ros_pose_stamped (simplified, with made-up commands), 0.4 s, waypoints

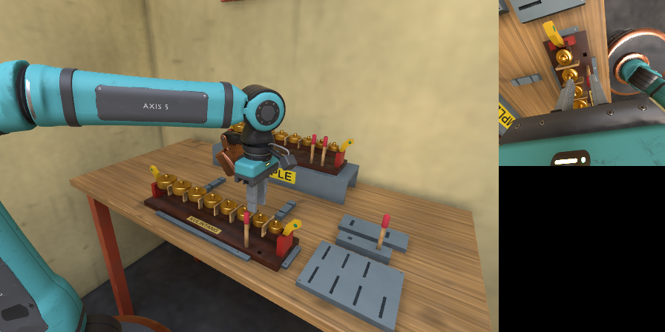R 475 -93 147, 0 0 -100, -91 -41 -1, 28. Base. Camera 180 -533 479, 48 78 -41, 85 -52 1
pose: {position: {x: 0.4749, y: -0.0929, z: 0.1466}, orientation: {x: -0.840, y: 0.543, z: -0.001, w: 0.003}}
gripper: {position: 0.0284}
base: {forward: 0.0000, left: 0.0000, turn_left: 0.000}

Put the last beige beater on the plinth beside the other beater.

pose: {position: {x: 0.6046, y: -0.1780, z: 0.1705}, orientation: {x: -0.840, y: 0.543, z: 0.000, w: 0.003}}
base: {forward: -0.0001, left: -0.0001, turn_left: 0.000}
